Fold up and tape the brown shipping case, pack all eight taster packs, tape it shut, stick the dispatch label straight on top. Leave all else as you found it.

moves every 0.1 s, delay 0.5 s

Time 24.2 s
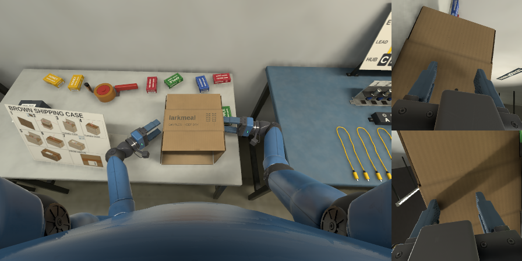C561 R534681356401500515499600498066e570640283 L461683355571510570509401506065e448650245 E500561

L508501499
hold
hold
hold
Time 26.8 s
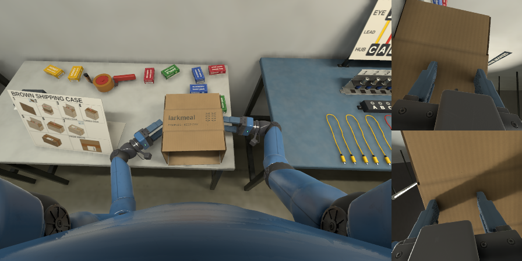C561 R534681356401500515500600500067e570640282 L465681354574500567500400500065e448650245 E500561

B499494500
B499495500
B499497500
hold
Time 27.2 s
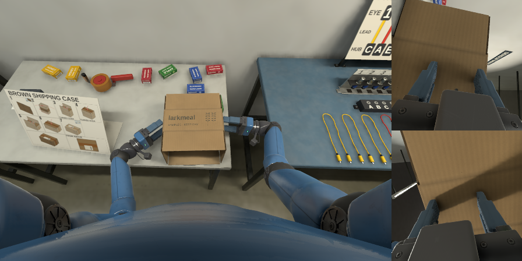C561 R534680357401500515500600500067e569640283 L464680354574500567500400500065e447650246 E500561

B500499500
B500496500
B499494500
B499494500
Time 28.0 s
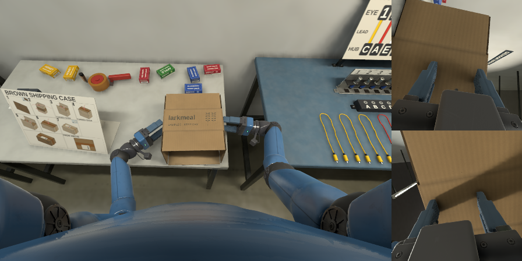C561 R535680357401500515500600500067e571640282 L465681354574499567500400500065e449650246 E500561

L506501500
hold
hold
L508500500500506500500
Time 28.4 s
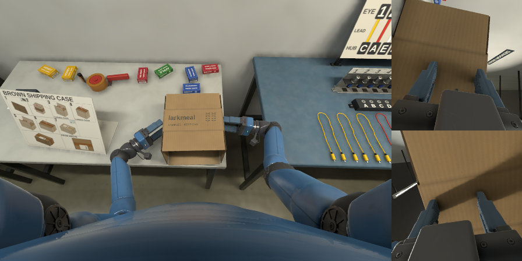C561 R534680357401500515500600500067e570640283 L465680354574500567500400500065e448650246 E500561

L508501500500511500500
L508501501499515500500
L509501501499518500500
L510501501500520501500
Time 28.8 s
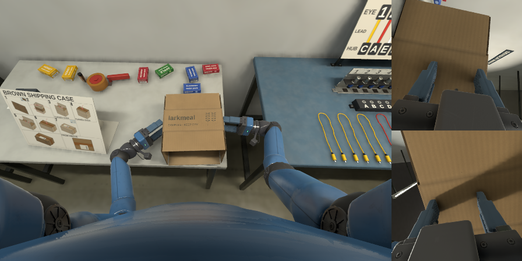C561 R534680357401500515500600500067e570640283 L465681354575499567500400500065e448650246 E500561

L510501500500520501500
L510501500499519500500
L510501500499516500500
L510501500499512501500
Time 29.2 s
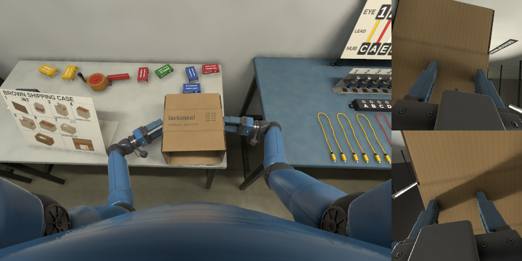C561 R534680357401501515501600500067e570640282 L465680355587499549499400499065e444649257 E500561

R492499499 L509499500499508501500
R492492500498500500500 L509492500498504500500
R492484500495500500500 L508484500495502500500
R492481501490500500500 L508481501490501500500
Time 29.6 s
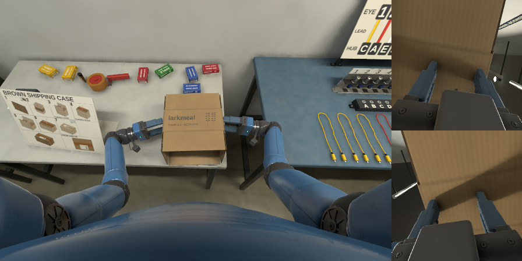C561 R534681357401500515501600500067e570640283 L466680355596499527499400499065e437644273 E500561

R492481502486500500500 L508482503485500500500
R492483504484500500500 L508484504483500500500
R491486504483500500500 L508486505483500499500
R491488504483500500500 L508487506483500499500
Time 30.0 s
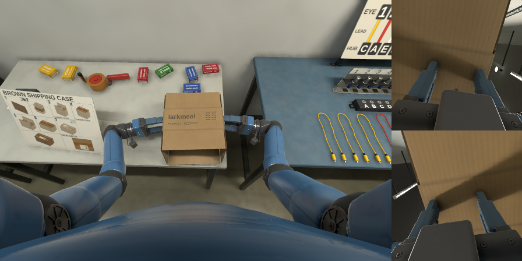C561 R534677357401501515500600497067e569641280 L466677355598500520500400503065e436643276 E500561

R492489503484500500500 L508489505484500500500
R492493501490500500500 L508493502490500500500
hold
R491500499
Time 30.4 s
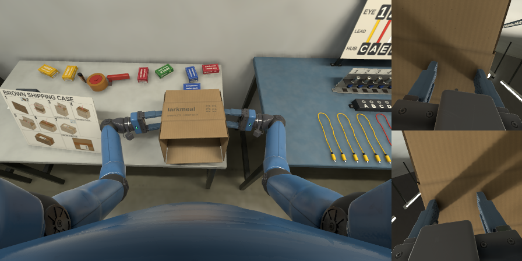C561 R534669359401505514501596471067e568642278 L466668357598505519499404529065e437643274 E500561

hold
R491500499498499500500 L508500501499499500500
R492497501492499500500 L508497502493499500500
R492494502486500499500 L508494503486500499500
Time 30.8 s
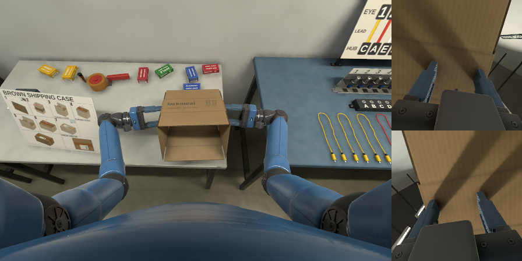C561 R534666360401507514501592460067e568642278 L466666358598507518499408540065e437643275 E500561

R491493503484500499500 L508493504484500499500
R491495503483500500500 L508495504483500500500
R492496503483500500500 L508497504483500500500
R492498502483500499500 L508498504483500500500
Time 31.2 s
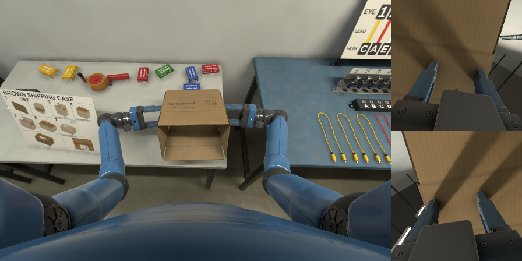C561 R534665361401507513501590456067e568641279 L466665359598508518499410544065e437643275 E500561

R492500502483500499500 L508500504483499500500
R491501501483500499500 L508502503483499500500
R491503501483500499500 L508503502483500500500
R492505501483500500500 L508505502483500500500
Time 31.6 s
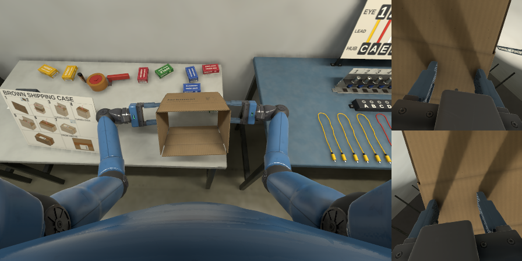C561 R534663362401511511501576435067e569641281 L466663360598511515498424565065e436642277 E500561

R492507500483500500500 L508507502483500500500
R492508500483500499500 L508509502483500500500
R492510500483499499500 L508510501483499500500
R491512499483499499500 L508512500483499500500
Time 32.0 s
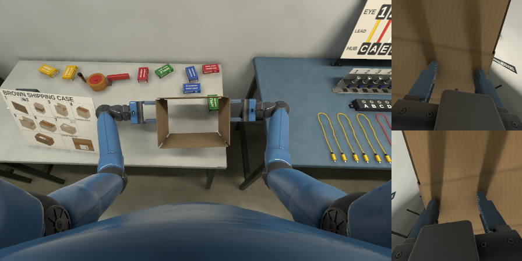C561 R534663363401514508502557418067e569639284 L466663362598514512498443582065e436641280 E500561

R491513499482500499500 L507514500483500500500
R491515498482500499500 L508515500483500501500
R492516498483500499500 L508517499483500501500
R492517498484500499500 L508518499484500500500
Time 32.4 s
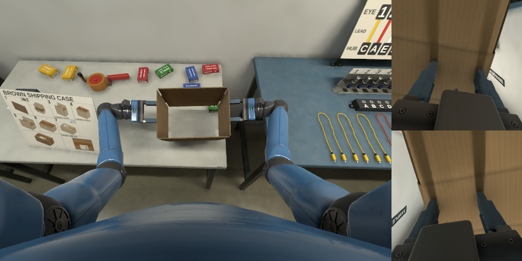C561 R534667364401516504502535406067e570637288 L466666362598516508498466594065e435639284 E500561

R492515498490499499500 L508516499490500501500
R492512498496499499500 L508512500
R491509499 L508511500498500501500
R491508498 L507509499
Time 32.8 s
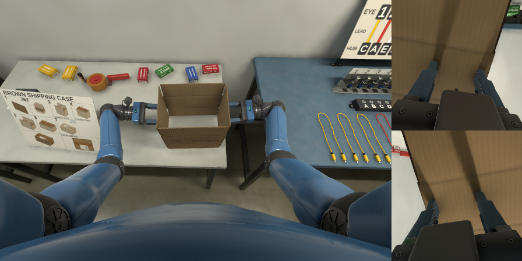C561 R534673364401516500502509400067e571634292 L466672362599517504498490600065e433636288 E500561

R491506498 L508506499
R492503499
hold
hold
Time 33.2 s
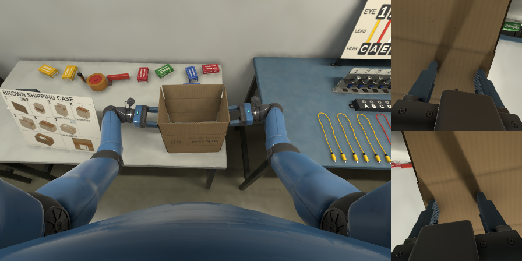C561 R534678364401517498502501400067e572631296 L466677362599516502498499600065e432634292 E500561

R506498500505499497485 L498500487504503506505
R519495501511499494460 L489498474509507510513
R519493500518498491460 L490499465513510514500
R510493500523498489460 L497502460516511516521
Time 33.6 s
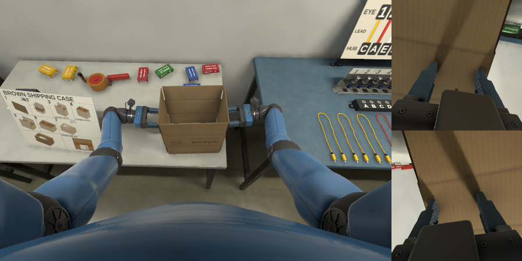C561 R534679364401517498502501400067e573630298 L466678362599516502498500600065e432633293 E500561

R504494501524498488460 L499503459519508518500
R503494501524498488460 L498502462520505519513
R503493501525498488468 L493496465522504519500
R504493502525498488500 L487488469525503520500
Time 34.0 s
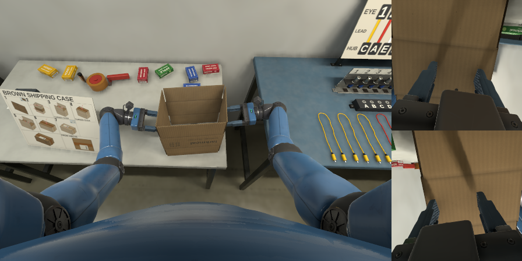C561 R540677364403525500505517402060e573633293 L463678352595530496508488599066e434640282 E500561

R506493502526497488500 L480480478526503522500
R507493501526497487500 L474473488527504523500
R508494501526498487500 L470470498526506523500
R508494502526498488500 L469469504524508524500
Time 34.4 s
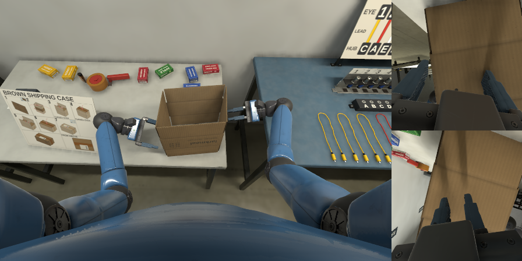C561 R542674365410542510514551415027e570639284 L462678335582557502524462589094e443648260 E500561

R508494502526498488500 L468468508523510525500
R508494502526498487500 L468468510521511526500
R506495501518498491500 L470471516518512527500
R502497500507499497500 L473474524515513527500
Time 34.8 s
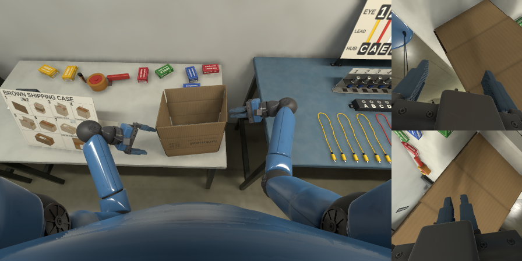C561 R545671366418552526530576442000e567644275 L451667329560576525546442567094e448650246 E500561

L478480532510514526500
R500501501 L484488538505515524500
L489495541501516521500
L493499541497516519500
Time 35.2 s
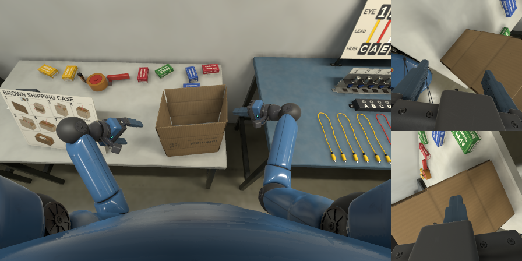C561 R548669366427554542546584472000e565646267 L437653334533584544578450538094e447650249 E500561

L495500540495516518500
L495500539494516515500
L497500527495511510500
L499500511
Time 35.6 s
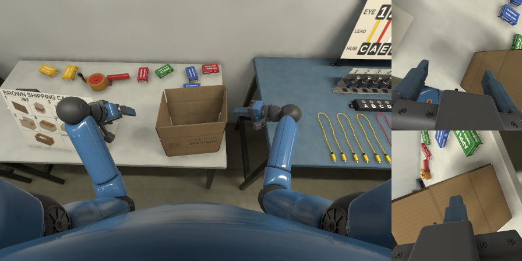C561 R548669366427553542546585473000e565646266 L429647350512588547597480512094e442647264 E500561

hold
hold
hold
hold
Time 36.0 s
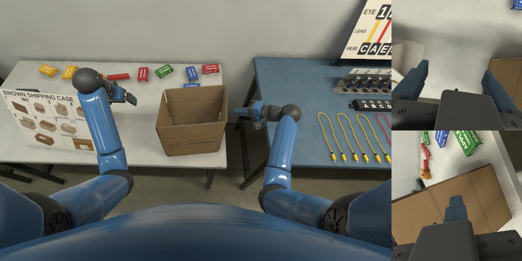C561 R548669366427553542546585473000e565646266 L427647365501593538600503491094e441641281 E500561

R500499501 L500499501
R500494501e500495499 L500494500e500494501
R500487500e500487499 L500487500e500486500
R500480499e500481499 L500480499e500480501
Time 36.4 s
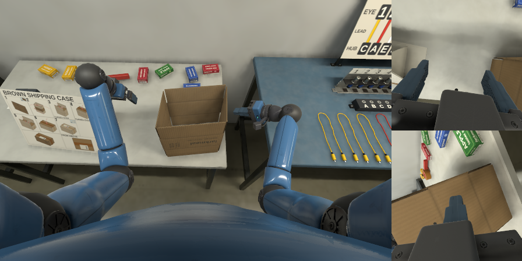C561 R548669366427553542546585473000e565646266 L427647366501593538600503491094e441641282 E500561

R500474499e500480499 L500475499e499478503
R500475499e500480500 L500475499e499479503
R500478500e500480499 L500478500e500480501
R500481500e500480499 L500481500e500480500
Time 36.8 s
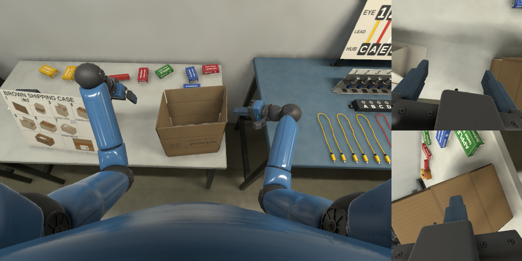C561 R548669366427553542546585473000e565648266 L427647366501593538600503491094e441642281 E500561

R500481500e500480499 L500482500e500480499
R500481500e500480499 L500481500e500480500
R500480500e500480499 L500480499500501500500e500480500
R500484500e500481499 L500483499e500481498
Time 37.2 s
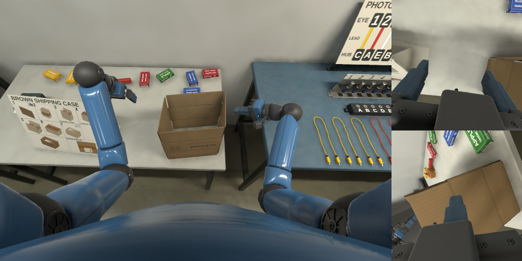C561 R548667366427553543546585473000e565648266 L427645366501593538600503491094e440642282 E500561

R500490500e499485499 L500490500e501486497
hold
R500500500 L501500500
hold
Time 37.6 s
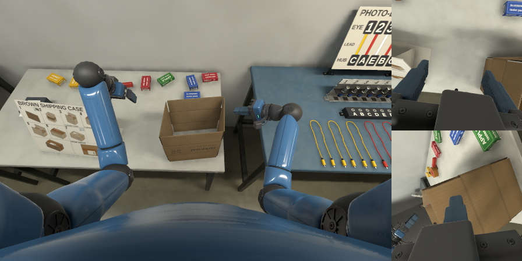C561 R548667366427553542546585473000e565646266 L427646366501593538599503490094e440641282 E500561

hold
hold
B499498501
B498492505
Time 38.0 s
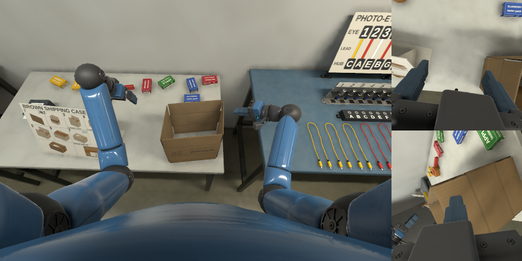C561 R548669366427553542546585473000e565646266 L428648366501593538599503490094e441641281 E500561

B495483511
B493475517
B491468521
B489461525
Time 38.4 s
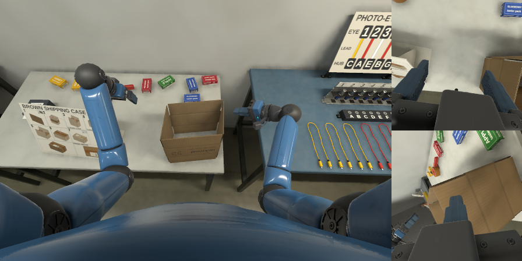C561 R548669366427553542546585473000e565646266 L428648366501593538599503490094e441641281 E500561

B488456528
B488454530
B488454531
B487454531
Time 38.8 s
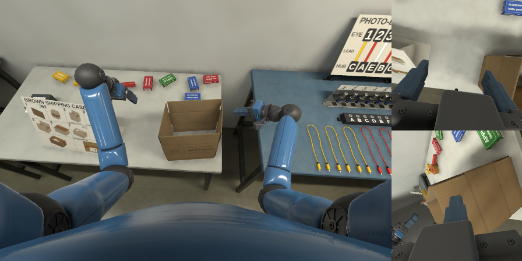C561 R548669366427553542546585473000e564646266 L428648366501593538599503490094e440641282 E500561

B488456529
B489461526
L499500500 B491466522
B492473518
